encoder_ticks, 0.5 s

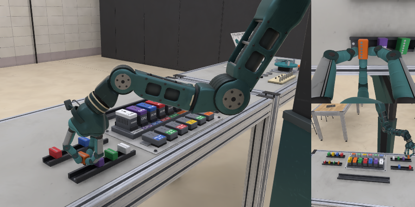R joints -79 19 87 4 -59 160, 192 496 859, 17 12 -98, 8 -99 -10, 13, tips 0 -17 151, 15 9 151, -9 5 149. Torso joints 716. Base. Camera -532 512 1245, 91 -26 -31, -27 -96 2
1151,2265,3036,2098,1376,3870,13,0,-17,151,15,9,151,-9,5,149,716,0,0,2048

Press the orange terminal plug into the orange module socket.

1309,2221,3255,2208,1179,3747,34,0,19,125,-27,-16,110,25,-14,115,716,0,0,2048
